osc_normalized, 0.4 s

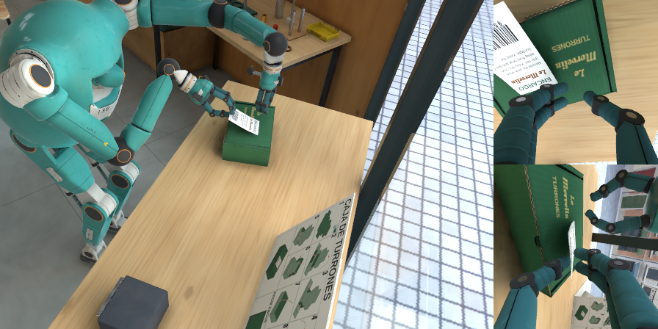R 528 100 135, 87 13 -48, 47 13 87, 4, tips 0 -15 145, 12 5 146, -12 6 146. L 626 193 123, 0 0 -100, 14 99 0, 21, tips 0 19 145, 12 -19 147, -12 -19 147. Base. Camera 847 -929 959, -16 69 -70, 94 32 10

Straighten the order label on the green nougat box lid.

[0.000, 0.000, 0.004, 0.000, 0.000, 0.000, 0.96, 0.000, 0.000, 0.000, 0.000, 0.000, 0.000, 0.000, 0.000, 0.000, 0.000, 0.000, 0.004, 0.000, 0.000, 0.000, 0.65, 0.000, 0.000, 0.000, 0.000, 0.000, 0.000, 0.000, 0.000, 0.000, 0.000, 0.000, 0.000]
